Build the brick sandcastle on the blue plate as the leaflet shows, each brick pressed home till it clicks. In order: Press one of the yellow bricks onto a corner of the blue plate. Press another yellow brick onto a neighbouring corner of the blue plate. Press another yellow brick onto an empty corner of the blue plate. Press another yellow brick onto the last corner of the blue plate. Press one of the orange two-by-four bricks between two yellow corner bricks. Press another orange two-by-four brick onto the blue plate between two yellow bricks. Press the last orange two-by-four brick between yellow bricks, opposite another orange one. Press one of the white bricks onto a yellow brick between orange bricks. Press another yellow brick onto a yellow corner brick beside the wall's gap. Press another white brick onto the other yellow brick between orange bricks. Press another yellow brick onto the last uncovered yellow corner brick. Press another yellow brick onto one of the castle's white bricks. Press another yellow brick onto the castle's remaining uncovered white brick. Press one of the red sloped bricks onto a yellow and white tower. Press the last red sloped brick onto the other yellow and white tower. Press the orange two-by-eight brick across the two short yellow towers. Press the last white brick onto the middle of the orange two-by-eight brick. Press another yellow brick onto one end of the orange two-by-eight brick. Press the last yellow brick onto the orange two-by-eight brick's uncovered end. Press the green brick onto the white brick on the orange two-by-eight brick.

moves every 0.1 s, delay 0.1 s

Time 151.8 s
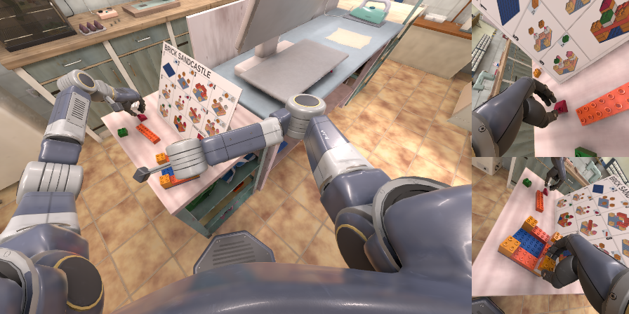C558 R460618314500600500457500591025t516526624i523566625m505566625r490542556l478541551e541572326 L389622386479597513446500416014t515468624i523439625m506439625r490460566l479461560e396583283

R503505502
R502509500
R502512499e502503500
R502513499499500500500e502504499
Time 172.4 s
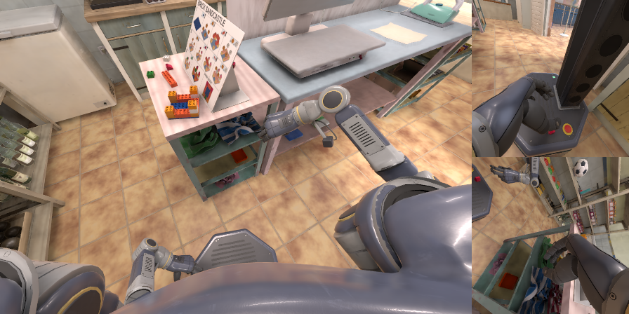C558 R529615346485590541406500466014t515532624i524561626m506561625r490540566l478539559e608592283 L453709227523570433405500467049t514485624i523422625m506422625r490460566l479461560e446627208

R499520499e500521500 L499521499e500521500
R500520499e500521500 L500521499e500521500
R500520499e500521500 L500521500e500521500
R500521499e500521500 L500521500e500521500
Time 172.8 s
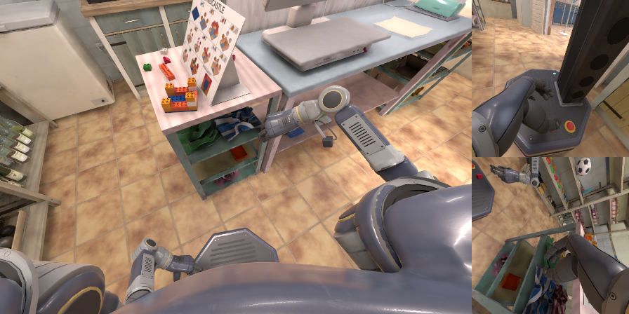C558 R529615346485590541406500466014t515532624i524561626m506561625r490540566l478539559e608592283 L453709227523570433405500467049t514485624i523422625m506422625r490460566l479461560e446627208

R500519499e500520500 L500520499e501521499
R500519499e500520500 L500520499e501520499
R499520499e500521500 L500520500e500520500
R499520499e500521500 L500521500e500520500
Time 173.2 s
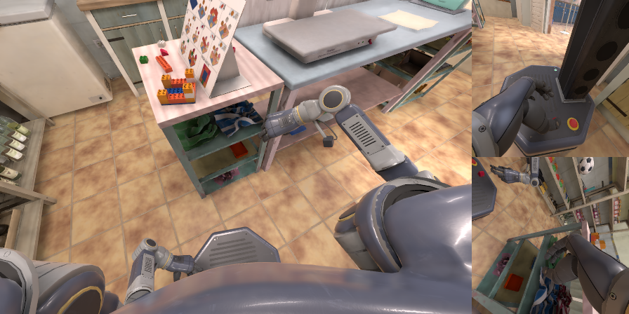C558 R529615346485590541406500466014t515532624i524561626m506561625r490540566l478539559e608592283 L453709227523570433405500467049t514485624i523422625m506422625r490460566l479461560e447627208

R500519499e500520500 L500520500e500520500
R500518499e500519500 L500519499e500520499
R500519499e500520500 L500519499e500520499
R500520499e500520500 L500520499e500520500
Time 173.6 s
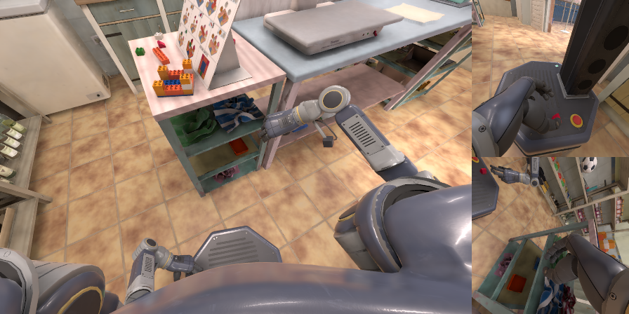C558 R529615345485590541406500466014t515532624i524561626m506561625r490540566l478539559e608592283 L453709227523570433405500467049t514485624i523422625m506422625r490460566l479461560e446627208

R500519499e500520500 L499520500e500520500
R500518499e500519501 L499519500e500520499
R499516499e501518502 L500517500e500520497
R499513500e501515503 L500513499e501517496
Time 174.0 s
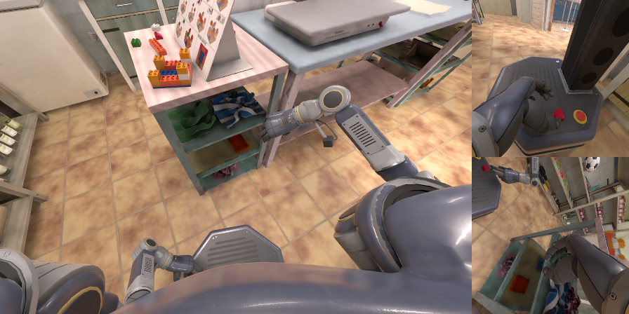C558 R529615345485590541406500466014t515532624i524561626m506561625r490540566l478539559e608592283 L452708227523570433405500467049t514485624i523422625m506422625r490460566l479461560e446627207

R500507500e500510502 L500508500e501510497
R500502499 L500503500
hold
hold
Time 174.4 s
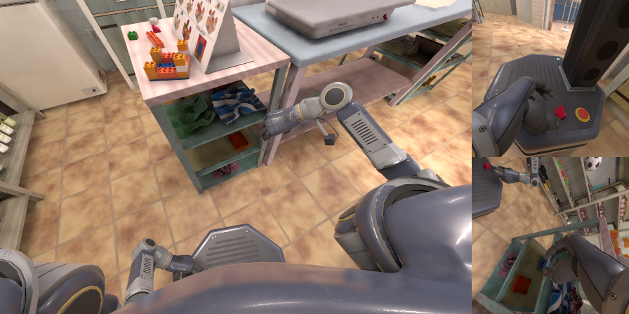C558 R529613346485590541406500466014t515532624i524561626m506561625r490540566l478539559e608591283 L453707227523570433405500467049t514485624i523422625m506422625r490460566l479461560e447626206

hold
L501505497t501498500
L502509494t501493500i500503500m500502500r500500499l500500499
L503515491t500498500i500502500r500501500l500499500
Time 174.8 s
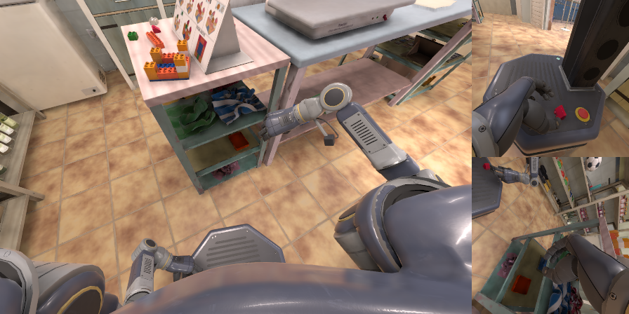C558 R529613345485590541406500466014t515532624i524561626m506561625r490540566l478539559e608591283 L453708226523570433405500467048t515484624i523422625m506422625r490460566l479461560e447626206

L504520489t500494500i500503500m500503500r500500499l500500499
L505521488t500502500i501500500m500501500r500500501l500500501
L504519489
L503515491i500499500m500499500
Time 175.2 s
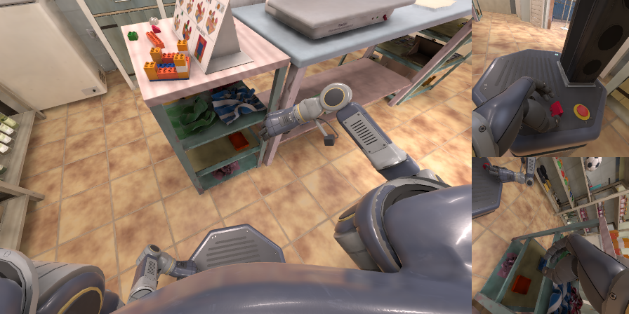C558 R529613345485590541406500466014t515532624i524561626m506561625r490540566l478539559e608591283 L455716221523570433405500467041t515481624i524424625m506424625r490460566l479461559e446627209

L502510493
L501506496
L501503498
hold
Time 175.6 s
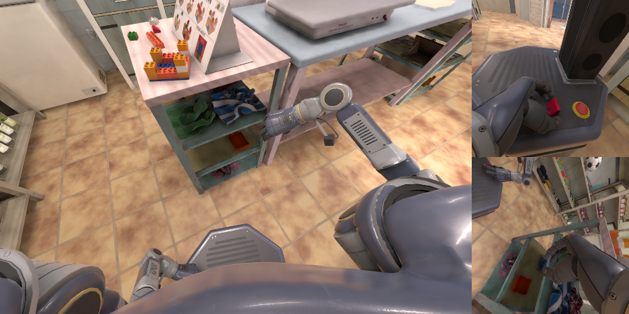C558 R529613345485590541406500466014t515532624i524561626m506561625r490540566l478539559e608591283 L456720219523570433405500467044t515483624i524424625m506423625r490460567l479461560e446628211

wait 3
Lt500496500i500504500m500504500
Lt500488500i500512500m500511500
Li500512500m500511500
Lt500489500i500511500m500511500
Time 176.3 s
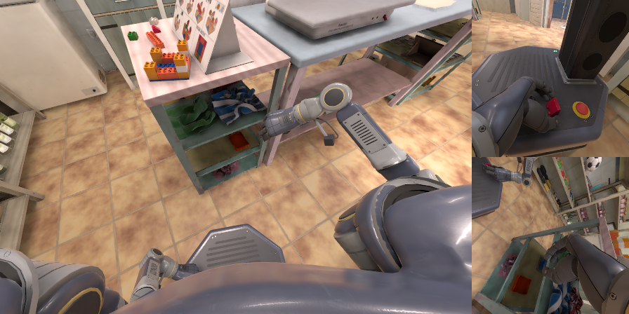C558 R529613345485590541406500466014t515532624i524561626m506561625r490540566l478539559e608591283 L456720219523570433405500467036t515479624i524428626m506428625r490460567l479461560e446628211

Lt500500499i500501500m500500499
Lt500495499i499502499m500501499r500500498l500500499
Lt501489497i499504498m500502498r500500497l501500497
Lt501488497i499505498m500504499
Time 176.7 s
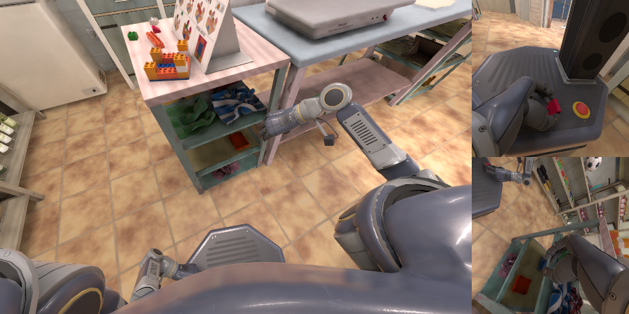C558 R529613345485590541406500466014t515532624i524561626m506561625r490540566l478539559e608591283 L456720219523570433405500467029t515476624i524433626m506432625r490460566l479461560e446628211

Lt501487497i499507498m500506498r500500497l501499497
Lt501489497r500500497l501500497
hold
Lr500500497l500500498
